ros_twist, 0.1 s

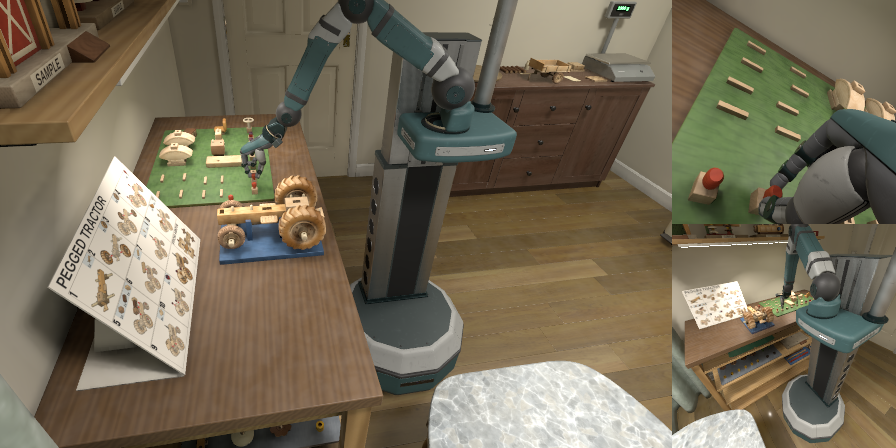R -80 -561 888, 8 -3 -100, -38 -92 0, 2, tips 15 34 124, 16 58 125, 7 44 71. Base. Camera 1112 -549 1560, -78 18 -59, 19 98 4

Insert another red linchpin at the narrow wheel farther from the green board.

twist: {linear: {x: 0.000, y: 0.000, z: 0.070}, angular: {x: 0.00, y: 0.00, z: 0.00}}
gripper: {position: 0.000}
thumb: {thumb_x: 0.000, thumb_y: 0.000, thumb_z: 0.000}
index: {index_x: 0.000, index_y: 0.000, index_z: 0.000}
middle: {middle_x: 0.000, middle_y: 0.000, middle_z: 0.000}
cmd_vel: {linear: {x: 0.000, y: 0.000}, angular: {z: 0.00}}
